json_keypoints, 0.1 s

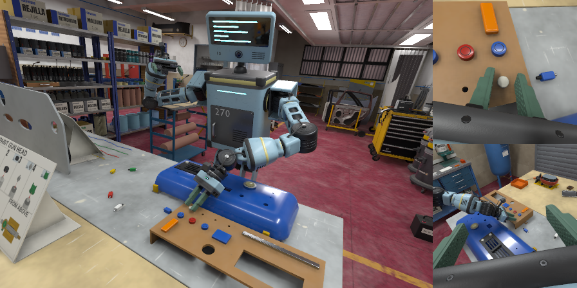R 345 -220 452, 57 77 -29, 81 -58 5, 110. L 618 135 17, 68 -27 -68, -36 -93 0, 30. Base. Camera 1153 510 479, -83 -46 -33, -50 86 8
{"right": {"points": [276.7, -312.4, 486.8, 291.8, -182.4, 448.3, 397.6, -257.7, 455.1]}, "left": {"points": [536.3, 166.9, 98.8, 609.0, 111.8, 17.0, 627.1, 158.2, 17.0]}, "base": [0.0, 0.0, 0.000]}

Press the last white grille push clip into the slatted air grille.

{"right": {"points": [276.7, -312.4, 486.7, 291.9, -182.4, 448.2, 397.6, -257.7, 454.9]}, "left": {"points": [536.3, 166.9, 98.9, 614.4, 125.7, 17.0, 621.7, 144.3, 17.0]}, "base": [0.0, 0.2, 0.000]}
